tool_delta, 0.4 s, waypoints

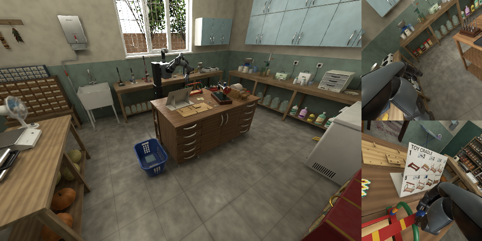R 96 657 2250, 0 100 1, -38 1 -92, 12, tips 17 33 123, 25 60 124, 6 61 124, -13 42 57. L 98 484 2948, 0 100 0, -86 0 -50, 96, tips 17 13 122, 29 -106 123, 6 -107 125, -18 -107 121. Base. Camera 895, -1 53 85, 100 2 0

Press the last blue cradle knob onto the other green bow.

R500500508500500500488t504531486i499484493m500482491r500499501 L500500500 B500500500
